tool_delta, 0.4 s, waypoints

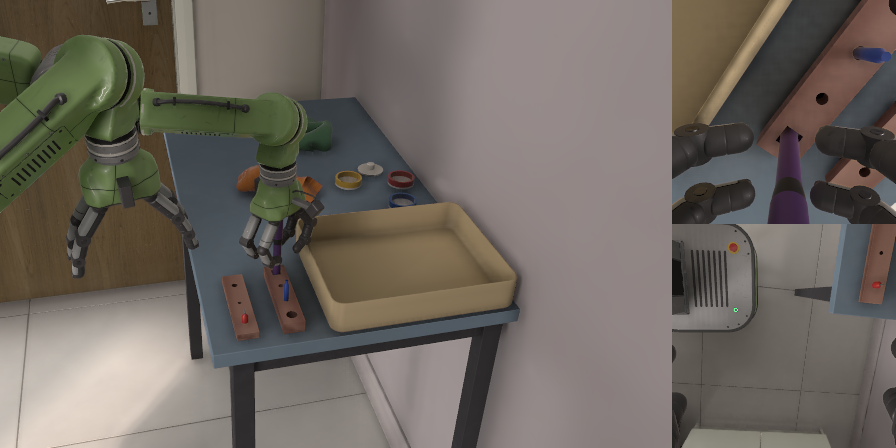R -240 554 817, 2 99 14, 91 -8 40, 126, tips 18 -74 147, 18 74 147, -18 74 147, -18 -74 147. L -62 730 1066, 2 100 0, -63 2 -78, 33, tips 18 24 131, 18 -24 131, -18 -24 131, -18 24 131. Base. Camera 789, 3 53 85, 100 -5 0

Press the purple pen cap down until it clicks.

R500504501500500500500 L495504498498498500508t500505500i500495500m500495500r500506500 B500500500
